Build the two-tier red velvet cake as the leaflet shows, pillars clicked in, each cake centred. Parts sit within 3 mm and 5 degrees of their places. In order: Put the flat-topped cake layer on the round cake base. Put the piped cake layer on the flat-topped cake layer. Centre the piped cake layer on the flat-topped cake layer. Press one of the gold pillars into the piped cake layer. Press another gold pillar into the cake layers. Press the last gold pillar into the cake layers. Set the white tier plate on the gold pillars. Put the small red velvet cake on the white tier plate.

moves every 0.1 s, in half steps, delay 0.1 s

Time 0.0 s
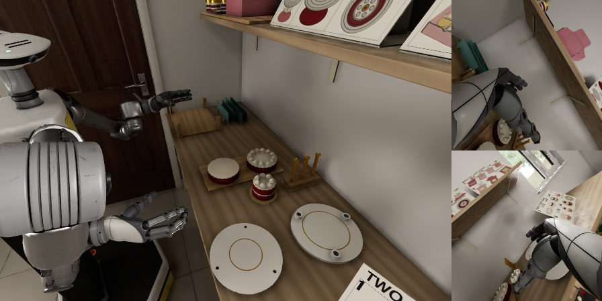C535 R457611347560509580580497440104t509490633i525612635m507613635r489613631e447544296 L447590477590484459458499409104t509510633i525388635m506387635r489387631e346654521

R496498500 L496498500
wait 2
R494500498500500502500
R492500494500498504500
R490500492502498506500
R488500490502498508500
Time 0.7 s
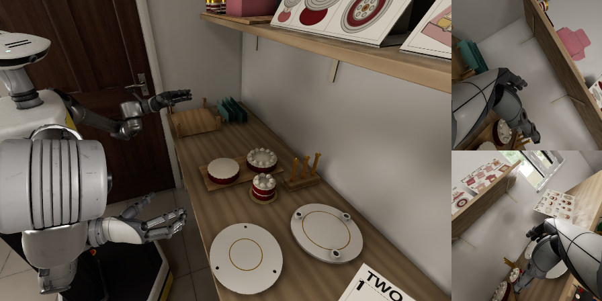C535 R456611346559510580581500441104t509490633i525612635m507613635r489613631e447543297 L447590477590484459458499409104t509510633i525388635m506387635r489387631e346654521

R486502488502498508500
R484502486502498510500
R482502482502498512500e514490518
R480502480502498516500e519490524
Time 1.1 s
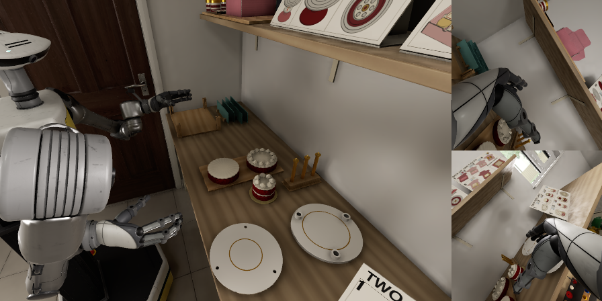C535 R453612343557513581581507442104t509490633i525612635m507613635r489613631e449542299 L447590476590484459458499409104t509510633i525388635m506387635r489387631e346654520

R478502480504498518500e517490524
R476498479504498518500e517488526
R473498477504498520500e519488528
R471496475505500524500e523490532
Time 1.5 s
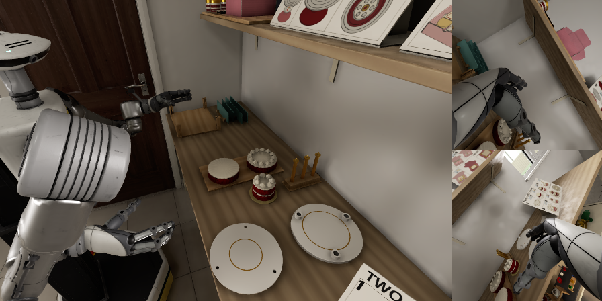C535 R448612338554518582580521444104t509490633i525612635m507613635r489613631e453540305 L447590477590484459458499409104t509510633i525388635m506387635r489387631e346654521

R471494473505502526500e525492533
R469492473505502528500e527494535
R469490473505502532500e529496541
R469488471507504534500e533500545
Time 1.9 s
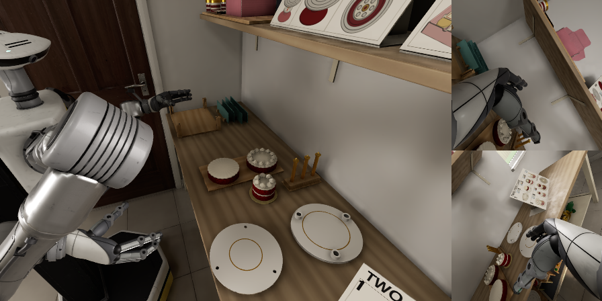C535 R442612332550526582572539443104t509490633i525612635m507613635r489613631e458538312 L447590476590484459458499409104t509510633i525388635m506387635r489387631e346654520

R467484471507508536500e535506545
R467480471505510540500e537510551
R469476473505512542500e539514555
R469474475503516544500e539522557
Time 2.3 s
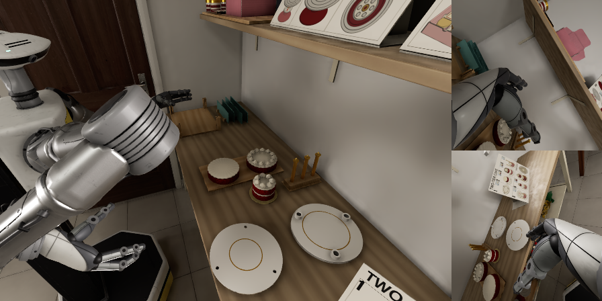C535 R436608326547537580553560441104t509490633i525612635m507613635r489613631e466541322 L447590477590484459458499409104t509510633i525388635m506387635r489387631e346654520

R471470477503520546500e541530557
R474466479501524546500e543538557
R478464482499528548500e541548559
R480462486497532550500e543558563
